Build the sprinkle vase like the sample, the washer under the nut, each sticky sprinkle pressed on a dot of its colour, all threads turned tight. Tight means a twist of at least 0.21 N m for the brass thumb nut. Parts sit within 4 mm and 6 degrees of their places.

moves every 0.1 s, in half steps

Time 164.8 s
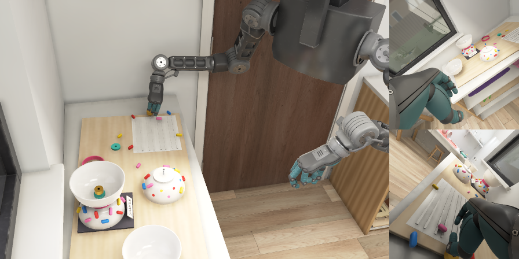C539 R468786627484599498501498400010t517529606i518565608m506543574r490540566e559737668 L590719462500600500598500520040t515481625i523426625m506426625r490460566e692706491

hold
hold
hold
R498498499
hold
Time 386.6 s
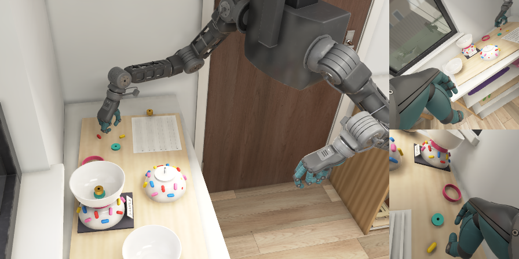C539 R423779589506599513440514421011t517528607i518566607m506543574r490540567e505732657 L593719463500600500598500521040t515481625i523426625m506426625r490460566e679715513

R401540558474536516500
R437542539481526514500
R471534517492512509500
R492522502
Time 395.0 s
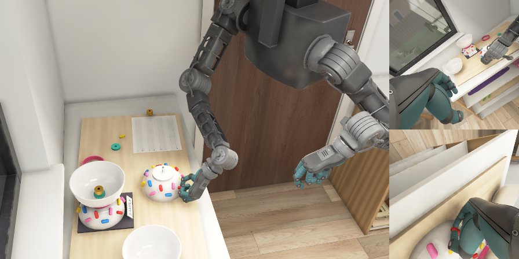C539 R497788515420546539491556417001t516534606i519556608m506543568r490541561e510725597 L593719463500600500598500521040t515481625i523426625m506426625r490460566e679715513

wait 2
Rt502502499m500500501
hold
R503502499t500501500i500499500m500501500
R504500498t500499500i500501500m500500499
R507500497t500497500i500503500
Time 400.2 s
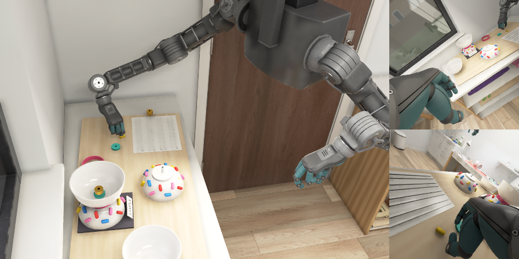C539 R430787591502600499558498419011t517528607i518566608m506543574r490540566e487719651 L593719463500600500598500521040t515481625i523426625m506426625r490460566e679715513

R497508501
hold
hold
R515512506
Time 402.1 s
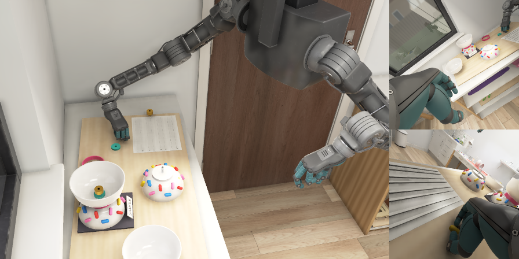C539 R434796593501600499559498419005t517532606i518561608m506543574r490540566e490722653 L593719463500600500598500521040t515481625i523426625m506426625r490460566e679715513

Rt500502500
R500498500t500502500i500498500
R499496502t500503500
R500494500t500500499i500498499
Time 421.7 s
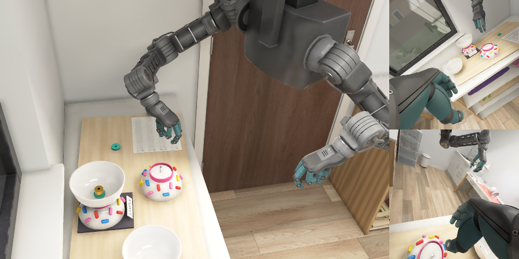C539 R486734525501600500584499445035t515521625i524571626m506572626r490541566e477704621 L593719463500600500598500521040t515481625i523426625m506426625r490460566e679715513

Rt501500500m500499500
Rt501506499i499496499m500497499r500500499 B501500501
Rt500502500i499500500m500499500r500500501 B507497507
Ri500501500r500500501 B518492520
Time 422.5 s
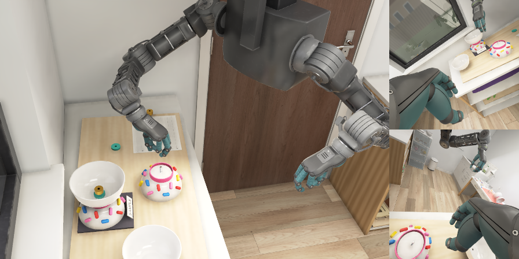C539 R476734505501600500591499459030t515524625i524570625m506569625r490541566e455704602 L592719460499600500593501536040t515481625i523426625m506426625r490460566e670715521

B551468560
B547467557
B540469550
B531474541
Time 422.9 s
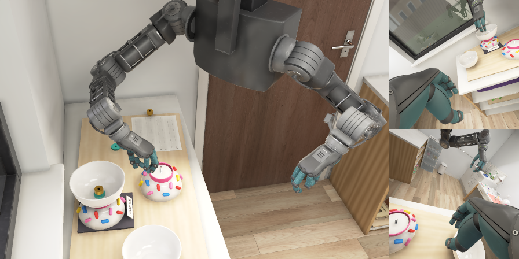C539 R468734487501600500596500473030t515524625i524570625m506569625r490541566e431704576 L589719460499600500587501550040t515481625i523426625m506426625r490460566e656715534

B521482529
B511491515
hold
hold
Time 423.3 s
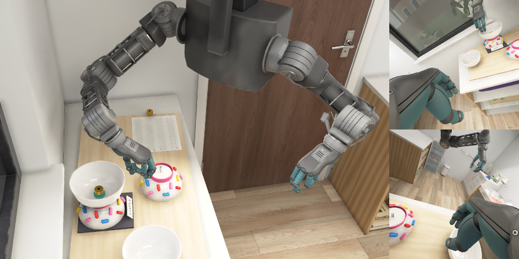C539 R467734481501600500598499478030t515524625i524570625m506569625r490541566e424704567 L589719460500600500584500555040t515481625i523426625m506426625r490460566e651715538

hold
hold
hold
hold
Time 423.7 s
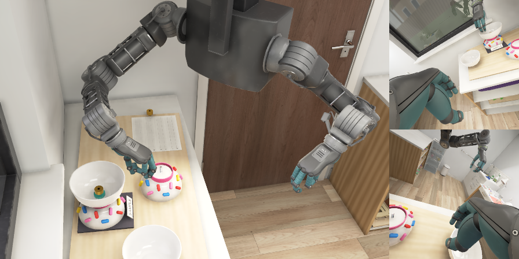C539 R467734481501600500598499478030t515524625i524570625m506569625r490541566e424704568 L589719461500600500584500554040t515481625i523426625m506426625r490460566e652715538

R499502497t500502500i500499500m500499500 L496502499500502500500t500498500i500501500
R496512481498508499500t500504499i500498499r500500499 L477508491500510500500t500494500i500505500m500504501
R494526459499516497500t501509498i499496499m500496499r500500498 L452516482499520502500
R489542434498522496500t500503500i500499500m500499500r500499500 L421528470501530503500t500495500i500505500m500505500
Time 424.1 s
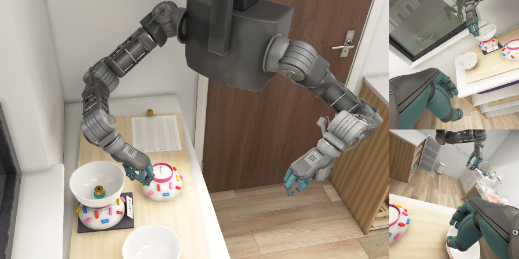C539 R466738475502600500596498471022t516530623i523567625m506567625r490541565e426705566 L582722458499600500589501545031t515476625i523430625m506429626r490460566e652714533

R487556416498526496500t500505499i500498500m500498499r500500499 L397536463501538503500t500496499i500502500m500502499
R485566412498528496500t499496501i500501501m500501501r500500501 L391538461499538504500t501487497i500506499m500507498r500500498
R486572418496526495500 L394538463499536504500t500495499i500503499m500503499r500500499
R489584432496524495500 L403536467498532503500t501490498i500506499m500505499r500500498
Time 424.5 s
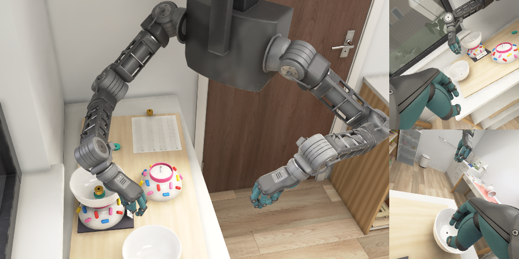C539 R463751459505600498589495455024t515528624i523567626m506568625r490540566e435706557 L561729451498600501598502522017t515467623i523435625m506434624r490460565e651705510

R490588444497522498500 L414532470498528503500t500507502i500498501m500498501r500500501
R495568468498514499500 L420530472501526503500e440516432
R497542486 L420530472501526503500e421546446
R496522495 L407536470499530504500e403554448
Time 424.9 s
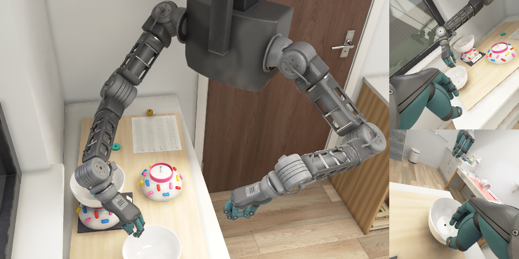C539 R462766451506600497584493446026t515527624i523568626m506568626r490540566e443707551 L541737443497600502600503499025t515473625i523434626m506433625r490460566e638707494

L396542465499534504500e387550446
L389546460498536503500e372542446
R500500500 L388550462498538503500
L391554464498538503500
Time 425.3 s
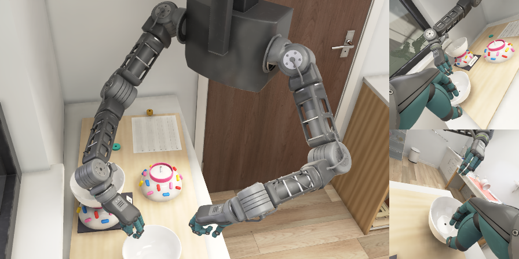C539 R462766451506600497584493446026t515527624i523568626m506568626r490540566e443708551 L517748435495600503596506471025t515473625i523433626m506432625r490460566e611715483

L398558464499536502500
L411562468499534502500
L424564472499532502500
L450558480499524502500
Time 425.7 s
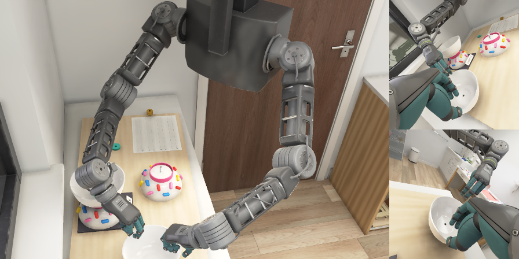C539 R462766451506600496584493446026t515527624i523568626m506568626r490540566e443708551 L499761429495600504585507448025t515473625i523433626m506432625r490460566e583713476

L476546489499512502500
L495530497
hold
hold
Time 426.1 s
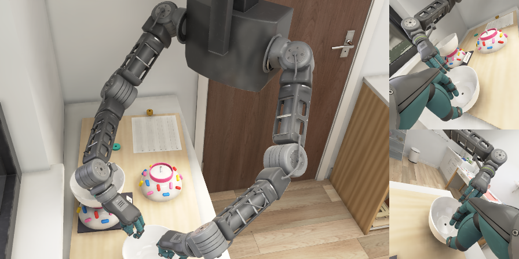C539 R462766451506600496584493446026t515527624i523568626m506568626r490540566e443708551 L497766428494600504584507446025t515473625i523433626m506432625r490460566e576712476

L501500498500500500500
L501500498
hold
Rt500501500i500498500m500498500 Lt500498500i500501500m500501500
R497508501t501504499i500497499m500498499 L503506499m500502500
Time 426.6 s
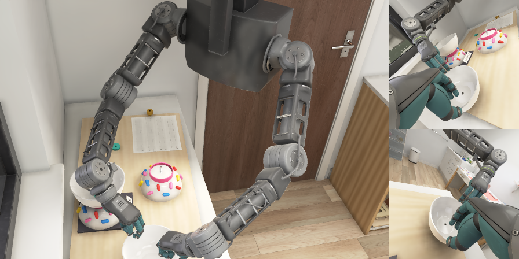C539 R462766451506600496584493446025t515527624i523567626m506567626r490540566e443708551 L497766428494600504584507445025t515473625i523434626m506433625r490460566e576712476

R493520503499502502500t501508498i500495498m500496498r500500498 L507516497
R494528505t500501500i500499500m500499500r500499500 L509522497
R497530505t500498501r500500501 L506522499
R499528502r500500501 L503522499
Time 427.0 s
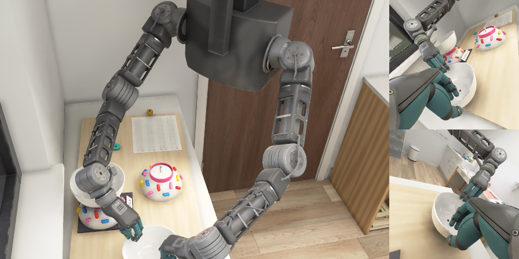C539 R460772452505600496583493445020t515530624i523565625m506565625r490540566e444709551 L499770427494600504584507446022t515472625i523434626m506434625r490460566e575712476

R501526498 L500522500
R501522498 L500520500
R500512500 L500512500
R498506499 L498506499
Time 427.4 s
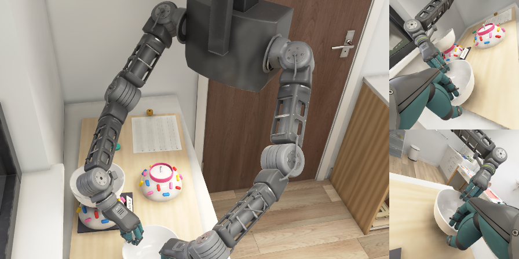C539 R461776452505600496583493445021t515529624i523565625m506566625r490540566e447709550 L499775427494600504584507446022t515472625i523434626m506434625r490460566e574712477

hold
L500500500
hold
hold
hold
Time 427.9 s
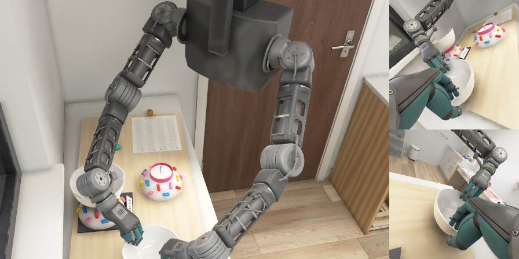C539 R460776452505600496583493445021t515529624i523565625m506566625r490540566e447709550 L499775427494600504584507446022t515472625i523434626m506434625r490460566e574712477

hold
R501500503
hold
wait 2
Rt500505500i500495500m500495500 Lt500494500i500506500m500504501
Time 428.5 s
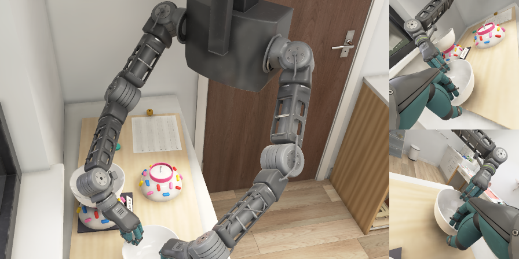C539 R461776452505600496583493445021t515529624i523565625m506566625r490540566e447710550 L499775427494600504584507446022t515472625i523434626m506434625r490460566e574712477

Lm500504501
Rt500505500i500494500m500495500 Lt500494500i500506500m500505500
Rt500505500i500494500m500495500 Lt499494499i500506499m500506499
Rt500504500i500494500m500495500 Lt499495500i500506500m500506500
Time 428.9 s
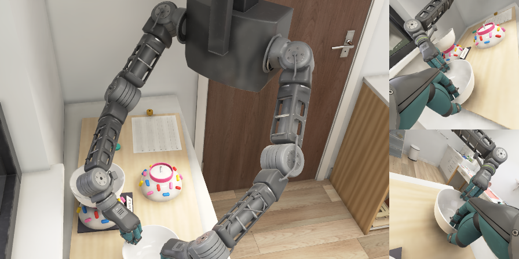C539 R460776452505600496583493445009t515535624i523559626m506559626r490540566e447710550 L499775427494600504584507446009t515464625i523441626m506440625r490460566e574712477

Rt500504500i500498500m500494500 Lt500495500i500501500m500505500
Rt500505500i500500499m500499499 Lt500496500m500500499
Ri500500499m500500499 Lt500499499i500504499m500502499
Rt500505500 Lt501494498i499507498m500505498r500500499
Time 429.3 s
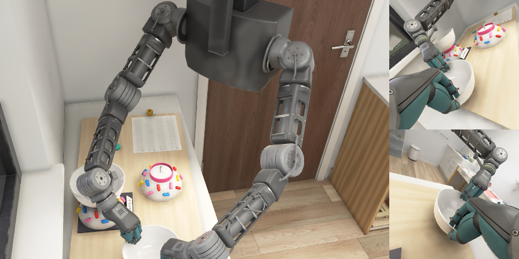C539 R461776452505600496583493445003t515540625i524558626m507558626r490540566e447710550 L499775427494600504584507446003t515460624i524442626m506442626r490460566e574712477

Rt500504498i499495499m500494498r500500499 Lt501490496i499510497m500508497r500500497
Rt501508497i499491498m499491497r500500497 Lt501486495i498509497m500508497
Rt501511495i498489497m499489496 Lr500500497
R497496501t501512495i498491497m499491496r500500497 L501496498t501487495m499507497r500500497
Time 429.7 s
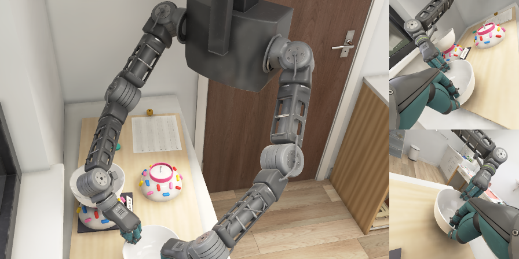C539 R461776452505600496583493445001t515540624i524556626m506556626r490540564e447710550 L499775427494600504584507446000t515459624i524444626m507444626r490460563e574712477

R497486501r500500497 L503486499i498509497
R498468503r500500497 L502466501t501488495r500499497
R496436509500500500500r500500497e460494523 L503436507
R496410519r500501497e447490534 L503412517r500499497
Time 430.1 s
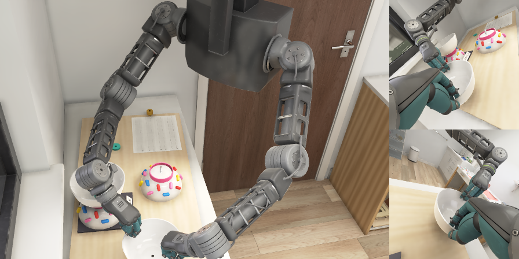C539 R461769453506600496583493445000t515540624i523556626m506556625r490540560e442709553 L499767428494600504584507446000t515459624i524444626m506444626r490459559e577713477

R496402534e443492544 L503404531
R496408548 L504408544
R497418564r500501498 L505418559r500499498
R497428575 L506428572
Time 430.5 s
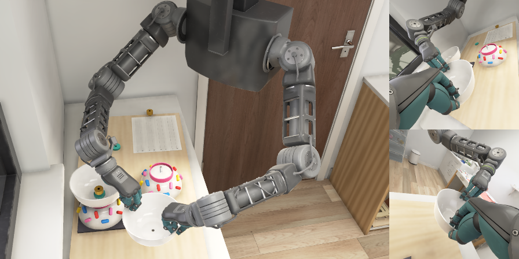C539 R461749462506600495583493445000t515541624i523556626m506556625r490541558e431708563 L499748438494600504583507445000t515459624i524443626m506444626r490458557e586713477

R497440585 L507440582
R499450594r500501499 L506450589
R498460598502500501500 L506458594
R498466601 L507466595
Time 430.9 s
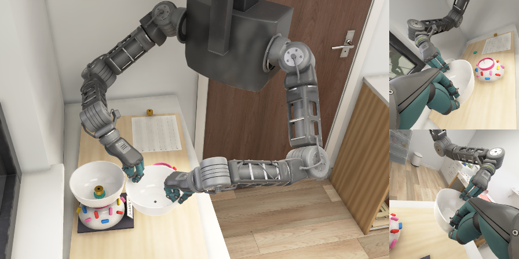C539 R462738483505600495583493445000t515541624i523556626m506556626r490543556e421709580 L499736459494600504583507445000t515459624i524443626m506444626r490457556e594717480

R499474604 L508474598
R500480607e464486594 L508480601
R500486607 L507486602
R498492605 L506490601
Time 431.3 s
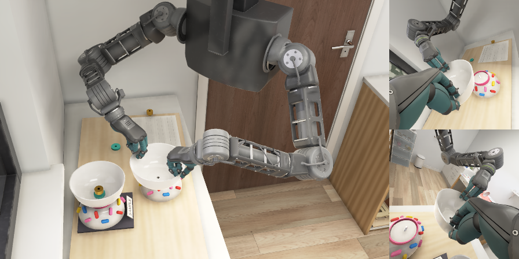C539 R462734505506600495583493445000t515541624i523557626m506556626r490543556e414707599 L500732481494600504583507445000t515458624i524443626m506443626r490457556e599721484

R498496605 L507494602500500500500
R500498607 L507498602
R500502607 L507502602t501490496i498511496r500499500
R500506599 L506504594
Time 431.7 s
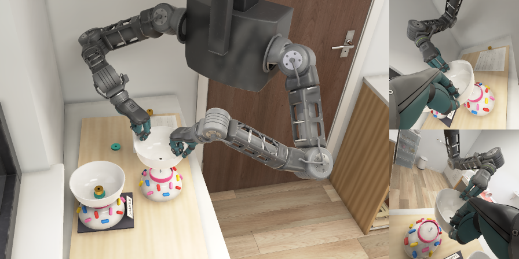C539 R463733527506600495583492445000t515541624i523557626m506557626r490543556e410699622 L500732504494600504583507445000t515458623i524443626m506443626r490457556e601725489

R499506575 L506506569
R498504545 L504504539
R498502518 L505502513
hold
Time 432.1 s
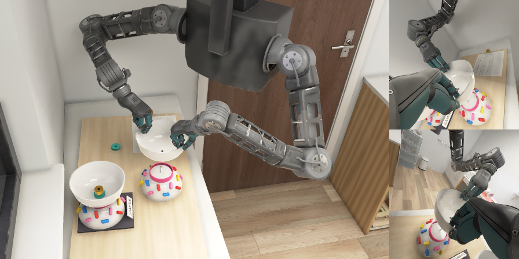C539 R463734535506600495583492445000t515541624i523557626m506557626r490543556e410690633 L501733512494600504583508445000t515458623i524443626m506443626r490457556e601727491

L504500498
Rt502510496i499491496
R494504501 L502502497
R492516502 L499516497
R489530502 L497532498
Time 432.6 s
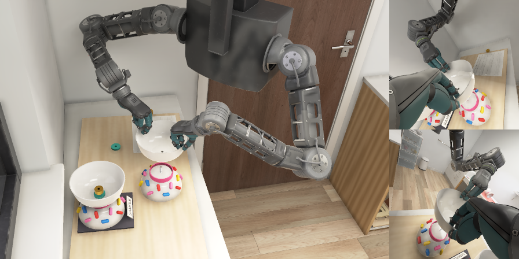C539 R463736535506600495583492445000t516541623i524557625m506557626r490543556e410691633 L500734512494600504583508445000t515458623i524443626m506443626r490457556e602727492

R489542502 L498544496
R492548502 L499548497
R494540501 L502540497
R496528502 L504528498
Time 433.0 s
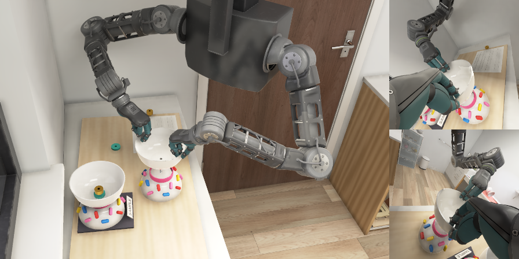C539 R462744536506600496583492445000t516541623i524557625m506557626r490543556e411693634 L499743512494600504583507445000t515458623i524443626m506443626r490457556e604729495

R496516502 L502516497
R494508501 L502508497
R496504499
hold
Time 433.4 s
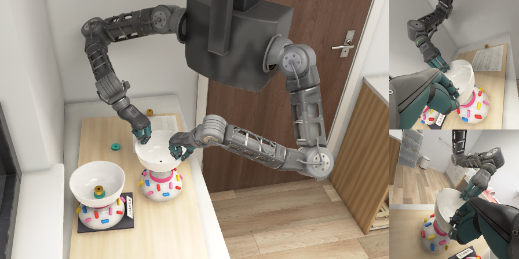C539 R462747536506600496583493445000t516541623i524557625m506557626r490543556e411694634 L499746512494600504583507445000t515458623i524443626m506443626r490457556e605729495

hold
Lt500491497m499509496
R494502501 L502502497
R494504498 L503506495
R496508499 L503508495
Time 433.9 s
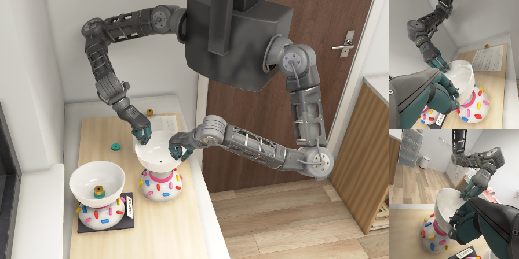C539 R462748535506600496583493445000t516541623i524557625m506557626r490543556e411695633 L499746511494600504583508445000t515459624i524443626m506443626r490457556e605729495

R496510499 L503510495
R494510501 L502512497
R496512502 L502512497
R496512502 L502512497
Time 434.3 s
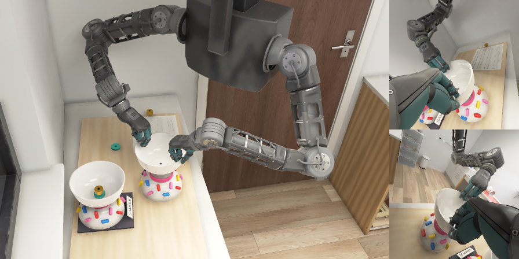C539 R462750535506600496583493445000t516541623i524557625m506557626r490543556e412696633 L499748511494600504583507445000t515459624i524443626m506443626r490457556e605729496

R496512502 L505512496
R496512502 L504512498
R494512501 L502512497
R494512501t501509497i497490497m499490496 L502512497
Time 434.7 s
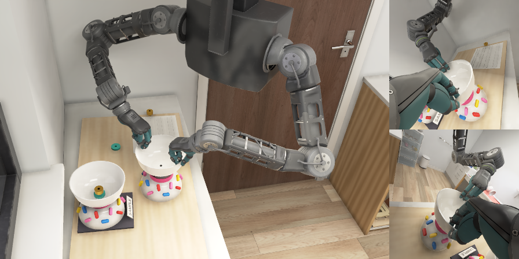C539 R462753535506600496583493445000t516541623i524557625m506557626r490543556e412697633 L499751511494600504583507445000t515459624i524443626m506443626r490457556e606730497

R494512501 L503512495
R496512502 L505512496
R496512502 L504512498
R494512501 L504512498
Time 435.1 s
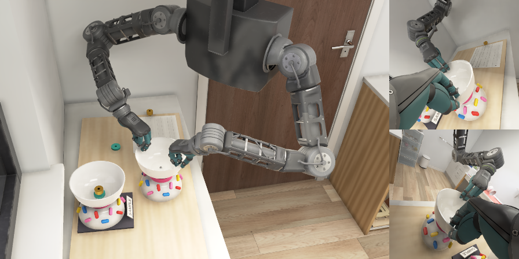C539 R462755535506600496583493445001t515541624i523556626m506556626r490543556e413698633 L499753511494600504583507445000t515459624i524443626m506443626r490457556e607730497

R494512501 L502512497
R494512501 L503512495
R498500499500500500500 L500498500500500500500
R497498501 L501496498
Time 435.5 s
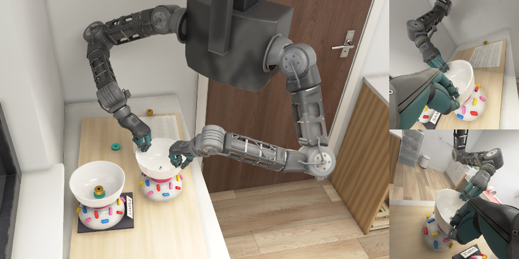C539 R462756535506600495583492445000t515540624i523556626m506556626r490543556e413698633 L499754512494600504583508445000t515459624i524444626m506444625r490457556e607730498

hold
R497500501
L502500497
hold
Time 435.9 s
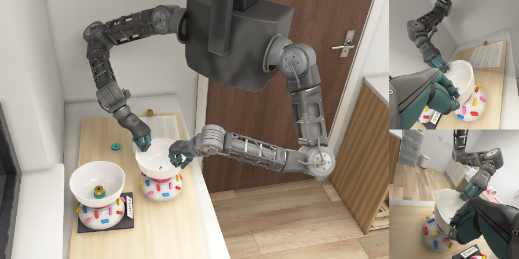C539 R462756535506600495583492445000t515540624i523555626m506555626r490543556e413698633 L499754511493600504583508445000t515459624i524444626m506444626r490457556e607730498

R496500502t501508497i499494497m500494497 L503500495498500499500t500492498i499508497m500505498
R495500504502500501500t500503499i500498499m500498499 L505498496t500497499i500503499m500502499
R494498501t500499500i500501500m500501500 Lt500501500i500499500m500499500
R494496501t500496500i500502500m500502500 L502496497t500504500i499498500m500498500
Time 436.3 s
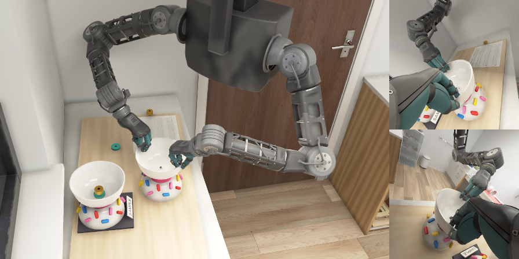C539 R462756535506600496583493445002t515540624i523558626m506558626r490543556e413698633 L500754511494600504583507445003t515459624i524442627m506442626r490457556e607730498

R497494501t500494500i499503499m499503499 L502492497t500506500i499496499m500496499
R499480502t500486500i500512499m500512498r500498504 L501480498t500514500i499487499m500487499r500502504
R500466500t500487501i500511500m500511500r500497506 L502468501t500513500i500489499m500489499r500503506
R500454500i501507500r500498508 L499454502i500494500m500494500r500503507
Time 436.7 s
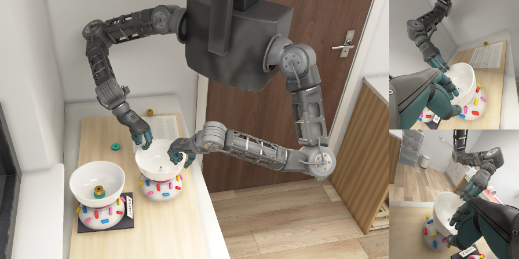C539 R461751535506600496583493445025t515528624i523568625m506568625r490541559e412696634 L500750511494600504583507445025t515472624i523431626m506431625r490459559e607729496

R502450501 L499450502r500501506
R500468500t500499500r500500504 L500468500r500500504
L500488500
Lr500500501
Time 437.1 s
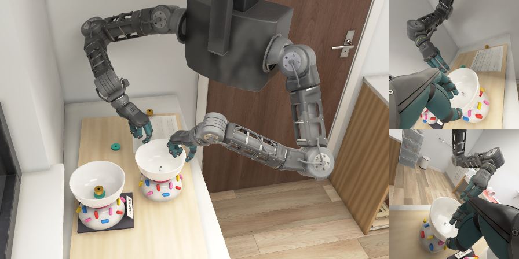C539 R461744535506600496583493445030t515525625i524569625m506570626r490540565e411694634 L500743511494600504583507445030t515475624i523431626m506431625r490460565e605728494

hold
R500500500
hold
R500500500
R498500499 B499500499
R498500496 B498501499
R495500497 L501502503 B498502498
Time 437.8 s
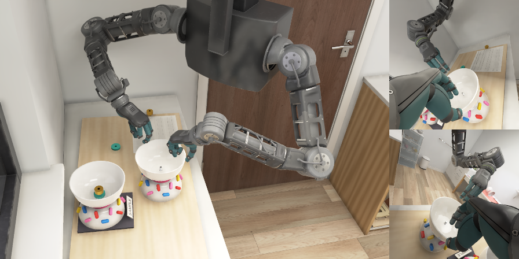C539 R461744536506600496583493445030t515525625i524569625m506570626r490540566e411694634 L500743511494600504583507445030t515475624i523431626m506431625r490460566e605728494

R495500494500498500500 B498503497
R493500493 L500500500 B497503496
R493500493500498500500 B495504496
R492500494500498500500 B495505496
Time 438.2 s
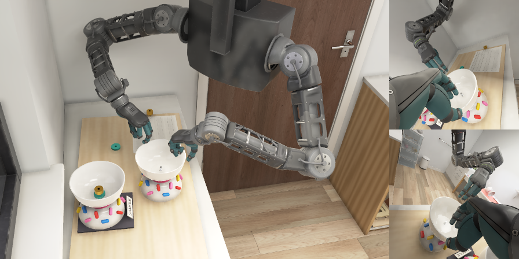C539 R461744535506600496583493445030t515525625i524569625m506570626r490540566e414695634 L501743512494600504583507444030t515475624i523431626m506431625r490460566e606728494

R492500490500498500500 B495505495
R487500486499498502500 B494505494
R485500490499496502500 B494506493
R486500488500496500500 B493507493
